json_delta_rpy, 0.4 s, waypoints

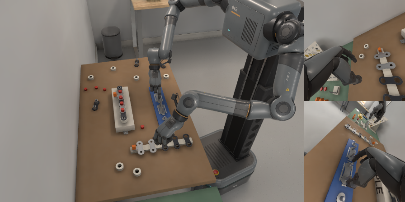R 462 -194 58, -1 0 -100, 45 89 -1, 42, tips 16 6 124, 27 84 125, 6 45 64, -13 42 57. L 622 200 154, 0 0 -100, -99 -17 0, 30, tips 17 -14 124, 26 -78 125, 6 -44 75, -13 -40 67. Base. Camera 938 768 1012, -30 -66 -69, -90 43 -2

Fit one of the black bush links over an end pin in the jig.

{"right": {"position": {"x": -25.9, "y": -46.8, "z": 32.1}, "rotation": {"roll": -0.1, "pitch": -0.1, "yaw": 4.7}, "grip": 0.57, "thumb": {"thumb_x": 1.0, "thumb_y": -8.5, "thumb_z": 0.0}, "index": {"index_x": 1.2, "index_y": 10.2, "index_z": 0.0}, "middle": {"middle_x": 0.0, "middle_y": -1.4, "middle_z": 8.7}, "ring": {"ring_x": 0.2, "ring_y": -2.1, "ring_z": 8.5}}, "left": {"position": {"x": -0.3, "y": -0.1, "z": 0.3}, "thumb": {"thumb_x": -0.1, "thumb_y": 0.1, "thumb_z": 0.0}, "index": {"index_x": -0.1, "index_y": -0.2, "index_z": 0.0}, "middle": {"middle_x": 0.0, "middle_y": 0.0, "middle_z": 0.3}, "ring": {"ring_x": 0.0, "ring_y": 0.0, "ring_z": 0.7}}}
